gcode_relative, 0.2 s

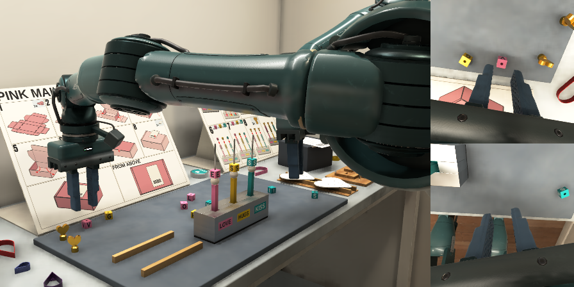R 373 -135 103, -8 -1 -100, 30 -95 -1, 25. L 633 198 64, 0 0 -100, 6 100 0, 25. Base. Camera -101 686 370, 63 -75 -22, -76 -65 1

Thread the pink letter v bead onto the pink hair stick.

T1 G91 G1 X6.3 Y-44.4 Z-15.2 A0.6 B-1.9 C5.9 S25.4
T2 G91 G1 X0.5 Y-0.6 Z-0.6
